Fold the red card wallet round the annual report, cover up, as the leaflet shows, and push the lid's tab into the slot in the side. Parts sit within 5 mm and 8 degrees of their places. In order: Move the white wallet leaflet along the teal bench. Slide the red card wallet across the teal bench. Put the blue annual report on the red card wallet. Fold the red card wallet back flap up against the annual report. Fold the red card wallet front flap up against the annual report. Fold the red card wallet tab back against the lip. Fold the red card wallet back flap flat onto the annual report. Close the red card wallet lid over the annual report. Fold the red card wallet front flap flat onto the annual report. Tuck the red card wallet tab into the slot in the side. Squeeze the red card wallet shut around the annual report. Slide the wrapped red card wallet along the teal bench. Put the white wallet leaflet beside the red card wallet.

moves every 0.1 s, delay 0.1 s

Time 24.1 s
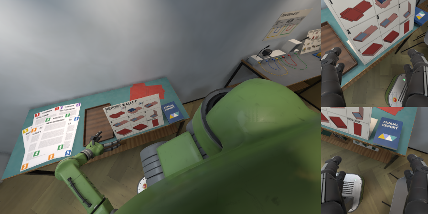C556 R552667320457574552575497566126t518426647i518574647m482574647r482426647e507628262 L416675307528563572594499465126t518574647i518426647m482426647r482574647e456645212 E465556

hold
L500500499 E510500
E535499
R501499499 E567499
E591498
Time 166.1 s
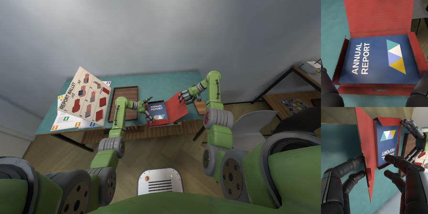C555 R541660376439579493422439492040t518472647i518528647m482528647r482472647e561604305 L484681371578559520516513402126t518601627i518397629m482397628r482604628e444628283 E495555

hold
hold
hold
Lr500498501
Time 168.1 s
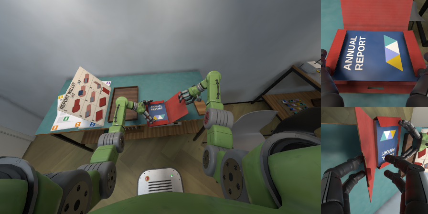C555 R541660376439579493422439492041t518472647i518528647m482528647r482472647e561604305 L484686369579560513516500401126t518595631i518406635m482404633r482597633e443626287 E495555

Lt500494504i500508504m500510506r500489506
Lt500492505i500510504m500514507r500486507
Lt500493505i500511504m500515507r500484508
L501504498t500504498i500492494m500499498r500500499
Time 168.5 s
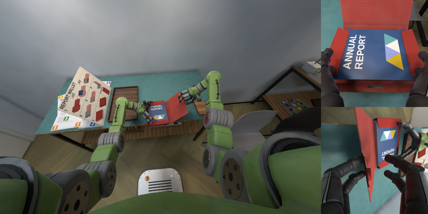C555 R541660376439579493422439492041t518472647i518528647m482528647r482472647e561604306 L483686369579561513516500401126t518588636i518416640m482409636r482593635e443626288 E495555

hold
Li500489494m500494496
hold
Lm500497498
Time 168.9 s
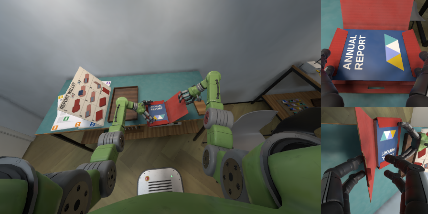C555 R541660376439579493422439492041t518472647i518528647m482528647r482472647e561604306 L483686369579561513516500401126t518591635i518409635m482409635r482592634e443626288 E495555

hold
hold
R482487500500497504500 L499503497501500497500
R464476501500495507500e490493508 L499504497501500494500
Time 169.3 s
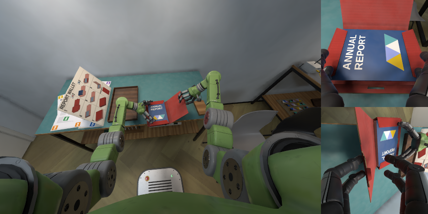C555 R541660376439579493422439492041t518472647i518528647m482528647r482472647e561604305 L483687369579561512516500401126t518592634i518408635m482408634r482592634e443626288 E495555

R456473499499496509500e487497504 Le497500503
R455477495498498509500
R454483493498500509500 Lm500499499
R452490491499500508500
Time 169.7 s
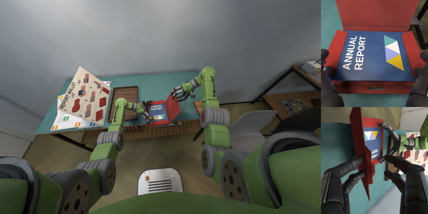C555 R524649376431571489430430488041t518472647i518528647m482528647r482472647e556602306 L483686369582556513516499401126t518592634i518408635m482407634r482593634e442626289 E495555

R451497491500500505500t501500500
R451505492
R455517492
R462527493t499500500 Lm500499500
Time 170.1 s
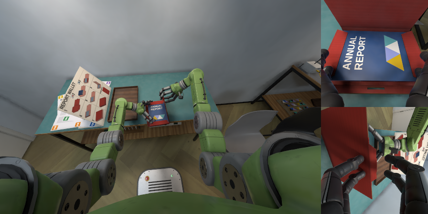C555 R502648372426566488435425489041t519472647i518528647m482528647r482472647e548605303 L483686369582556513516499401126t518592634i518408635m482407634r482593634e442626289 E495555

R473538495500500500500t499500500 Lm500500499r500500501
R484542497500500499500 L500502498m500501500r500499501
R492530498501500498500 L499497498
R495515498501501497500r500499500 L497490496
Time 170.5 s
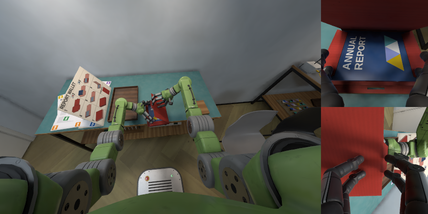C555 R491660371426566487435425489041t518472647i518528647m482528647r482472647e543612302 L484686370582556513516499401126t518592634i518408635m482407634r482593634e443626289 E495555

R496506498501501496500 L493485495501500501500
R496505497501500496500 L489484494500500503500
R496505497501500497500 L481486489499500508500
R496506498501500497500r500499499 L475488485497499511500t500499502i500503502m500502502r500498501
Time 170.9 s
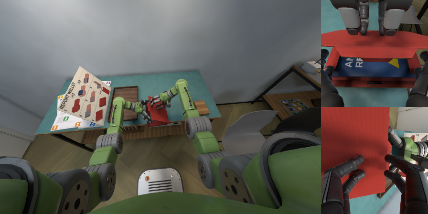C555 R488667370430570488431429489040t518472647i518528647m482528647r482472647e542613301 L481681368580558513516500401126t518592634i518408635m482409635r482592635e442626285 E495555

R496506498501500496500 L479490484493495508500t500493506i500508506m500507506r500493505
R496505498501500496500r500501500 L486490485489490504500t500488508i500512508m500511508r500487508
R496505498500501497500r500500501 L491491485486488502500t500487509i500511508m500512508r500488508
R496506498500501497500 L493490485486488501500t500489507i500511507m500512507r500489507
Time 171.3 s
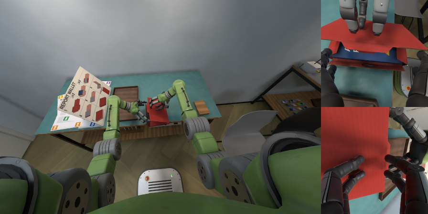C555 R486670370434574489427433488040t518473646i518528647m482528647r482472646e540614300 L472677361572569513525492403126t518585640i518415639m482414639r482586639e442626278 E495555

R496509498500500497500t501496501 L494489485486487501500t501491504i500511505m500512505r500490505
R496510497501500497500 L494489487486486500500t502492501i500513503m500511503r500489503
R496511497501500497500t501492503 L496490489486486500500t503496499i500512501m500510501r500489501
R496507499501500497500t500495502r500499500 L497495488485487501500i500512500m500512500r500488500
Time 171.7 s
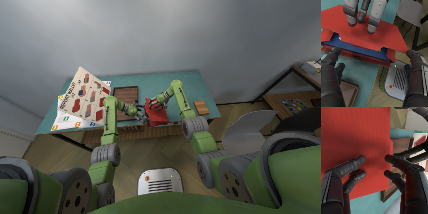C555 R485673370437577489424436488039t519474646i518528647m482528647r482473647e538614301 L468673355568572513543475413126t518571647i518429647m482429647r482572646e442625272 E495555

R497506499501500497500 L500497490486487500500t500497500i500511500m500511500r500488500
R498505498501500497500 L502500492487486499500t500494500i500511500m500511500r500488500
R499505499501500497500t499498500 L504502494488486499500t500490500i500511500m500512500r500488500
R499505499501500497500 L505504495488486500500t500490500i500511500m500511500r500488500
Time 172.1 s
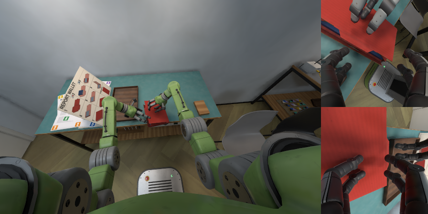C555 R484676369441580490421440487042t519471648i518528647m482528647r482472647e537615300 L468673351565575511560458431106t518565647i518443647m482443647r482557647e443623268 E495555

R499503499 L505505496488486500500t500491500i500511500m500511500r500488500
Rt500499500 L505505495488485500500t500491500i500511500m500512500r500488500
L506504496488485500500t500491500i500512500m500512500r500488500
Rt500500499 L506504496489486499500t500490500i500510500m500511500r500495500
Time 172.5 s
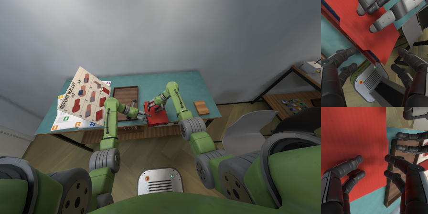C555 R483677369443582491419443486042t518470647i518528647m482528647r482472647e536615300 L470675349563577511572447455081t518553647i518457647m482456647r482543646e445622266 E495555

L505504496489486499500t500490500i500505500m500505500r500495500
Rt500501500 L505504495488486500500t500490500i500504500m500504500r500496500
R500500499 L506505495488485500500t500489500
L505505496488485500500t500494499i500512498m500512498r500489498
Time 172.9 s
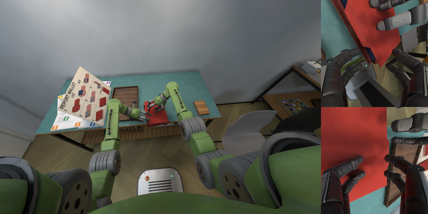C555 R483677369443582491419443486042t518471646i518528647m482528647r482472647e536615300 L472677348561578511579441482060t518540647i518465647m482466647r482535647e446621265 E495555

L505505496488486499500t500499500i500501500m500501500r500499500
L505506497489487499500t500497500i500503500m500503500r500497500
Rt500501500 L504509498493491500500t500498501i500495501m500495501r500504501
R503498499t500498500i500503500m500503500r500497500 L502513498t500498500
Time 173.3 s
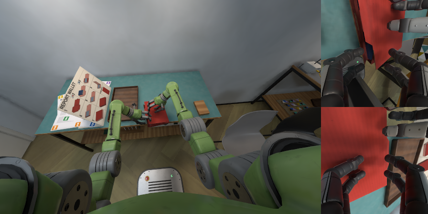C555 R483678369443582491419443486041t518472647i518528647m482528647r482472647e536615300 L474680347560580509579439510049t518535646i518470646m482471646r482530646e446621264 E495555

R518493498500500499500t500491500i500508500m500508500r500492500 L501515498i500497500
R534489497500500497500t500488500i500508500m500508500r500491500 L501514499
R541495495501500492500t500492500i500506500m500506500 L502509499
R543505493502500487500t500498500r500497500
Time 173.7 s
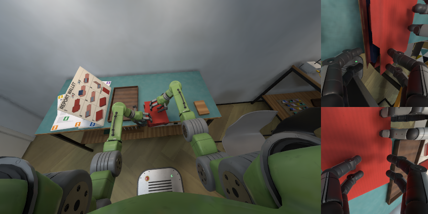C555 R491675369445583491418444487054t518464647i518534647m482534647r482466647e539615299 L475686346560580509579440513050t518533647i518467647m482468647r482533647e447622265 E495555

R543510492502500484500t500501500 L500500499
R539510493502500485500
R524506496501500490500
R508502498
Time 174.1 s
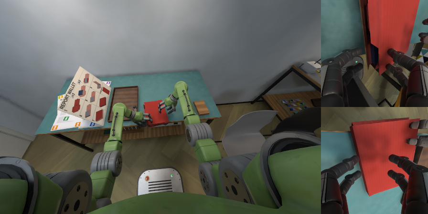C555 R509679367463593494409462485058t518462647i518536647m482536647r482463647e542616294 L475687346559580510579440513050t518533647i518467647m482468647r482533647e446623265 E495555

R501500499
hold
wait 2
R501499498
R501498498 L501500500
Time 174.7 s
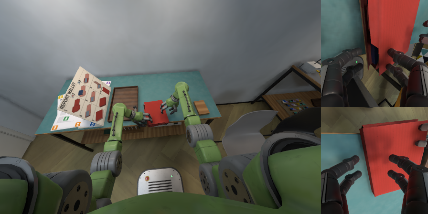C555 R511680366466594494407466485058t518463647i518536647m482536647r482463647e542617293 L475687346559580510579440513050t518533647i518467647m482468647r482533647e447623265 E495555

R501498498
hold
hold
R495507502500495504500
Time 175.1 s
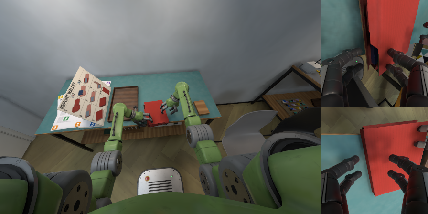C555 R512679366466594494407466485058t518463647i518536647m482536647r482463647e543617293 L475687347559580510579440513050t518533647i518467647m482468647r482533647e447623265 E495555

R490514505499491508500
R492515504499493508500 L500500499
R496512502499497506500
R499510499499500504500
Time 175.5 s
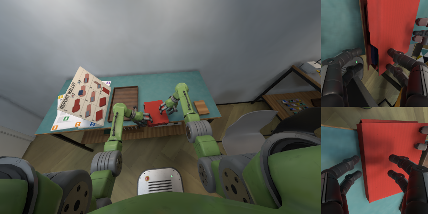C555 R509685367458590489413457477058t518463647i518536647m482537647r482463647e543617297 L475687346559580510579440513050t518533647i518467647m482468647r482533647e447623265 E495555

R500508498500500503500 Lr500499500
R499506498501500501500
R497502499501500497500
R496501498501500495500
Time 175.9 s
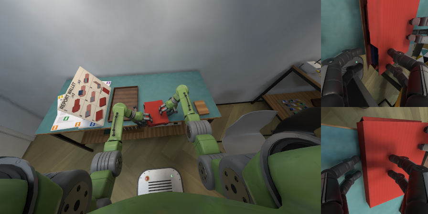C555 R508688367456589488414454477058t518463647i518536647m482537647r482463647e543618299 L475687347559580510579440513050t518533647i518467647m482468647r482533647e447623265 E495555

R496500498501500496500 L499498500
R498501498500500499500 L498489505
R501501499500500502500m500501500 L496481512500499499500
L494484519501497496500
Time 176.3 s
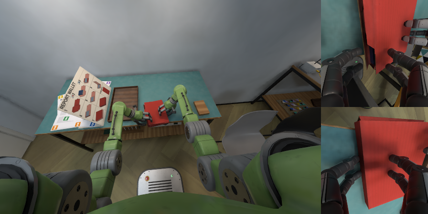C555 R507688367459591489412457477058t518463647i518537647m482537647r482463647e542618298 L474684348559580510579440513050t518533647i518467647m482468647r482533647e447622266 E495555

R500501499500500501500 L494490524502495493500
L493493526502494491500r500501500
L493494524502494492500
L495496514
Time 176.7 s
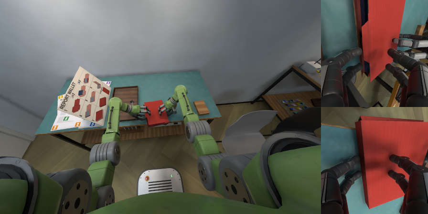C555 R507688367458590489413456477058t518463646i518538647m482537647r482463647e542618298 L471679359567573516571431518050t518533647i518467647m482467647r482533647e444620273 E495555

L498498505501499498500
hold
hold
L505499500
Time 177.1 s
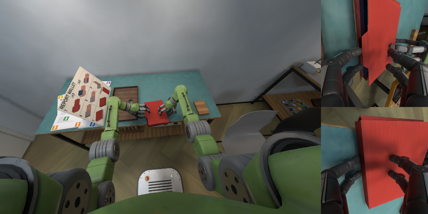C555 R507688367458590489413456477058t518464646i518538647m482537647r482463647e542618298 L471679362569571518568429518050t518533647i518467647m482467647r482533647e442619276 E495555

L509500502
Ri500499500 L509500502
R499501498t500499501 L508499502
R498501498t500499500i500499500 L508498502
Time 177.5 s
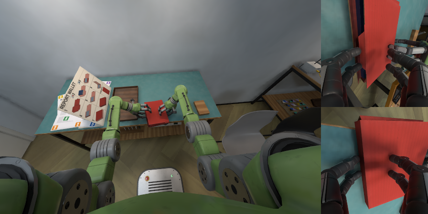C555 R507688367457590489413456477058t518463647i518537647m482537647r482463647e543618298 L474679363568571518568429518052t518533647i518465647m482465647r482533647e443619277 E495555

R497501498 L508499501i500502500m500503499
Rt500499500 L508499501i500503500
R497502498 L508499501m500505499
R497502498i500502501 Li500505499
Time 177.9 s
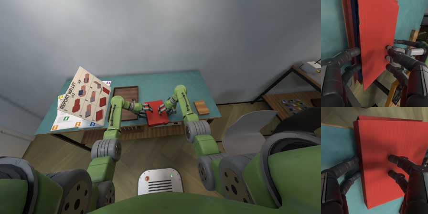C555 R507688367457590489413456477057t518462647i518535646m482537647r482463647e542618298 L476679363568571518569430518053t518533647i518464647m482464647r482533647e444619277 E495555

R497502498i500503501 Lm500506499
R499502498t500501500i500504501 Li500506499m500506499
R501502499r500502500 Lm500507500
R503502499500501499500i500505502 L500498500
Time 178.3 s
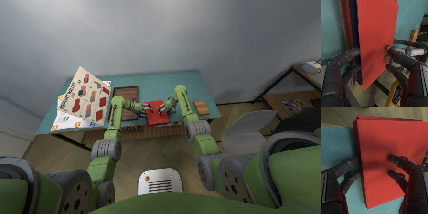C555 R506688367457590489413456477057t518462647i518535646m482538647r482462647e542618298 L477679363568571518569430518052t518533647i518466646m482465646r482533647e444619277 E495555

R504501500500501498500m500499500 L498498499i500505500
L497498499i500505500
R501502499i500502501m500498500 L496499499
L495499498i500503500
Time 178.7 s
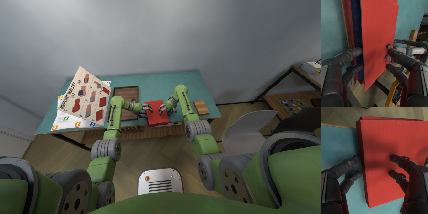C555 R508688368458590489413457478061t518462647i518539647m482539647r482463647e542618299 L476679363568571518568429518049t518533647i518468646m482468647r482533647e444619277 E495555

Rm500497500 L494499497i500502500
Ri500499500 L490499494i500501500
Rm500497500 L488499488i500499500m500499500
Rm500497500 L492500477i500497500m500497500
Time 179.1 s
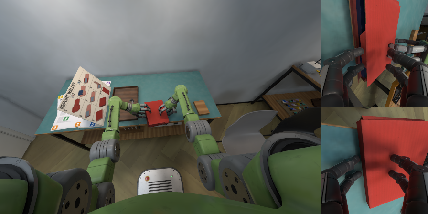C555 R508688367458590489413457478061t518463647i518540647m482538647r482463647e542618299 L472679361569571518568429518047t518533647i518470646m482471646r482533647e443619276 E495555

Ri500498500m500496500 L500501469m500496500
L505501465
L506500466
L504500478i500499500
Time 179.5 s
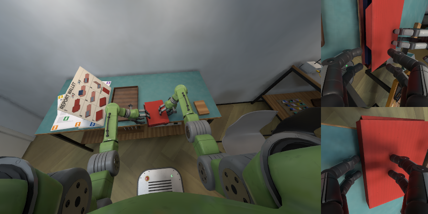C555 R508688367458590489413457478060t518463647i518538647m482537647r482463647e542618299 L472679348568571518568429518049t518533647i518468646m482467646r482533647e445621264 E495555

hold
Ri500499499
Rm500498499
hold
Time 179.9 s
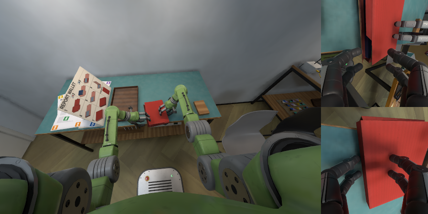C555 R508688368458590489412457478058t518463647i518537647m482537647r482463647e542618299 L472679345568571518568429518050t518533647i518467646m482467646r482533647e446621259 E495555

hold
R499499499501500499500 L501507499
R498499499 L502514499
R498500499500499499500 L503515499
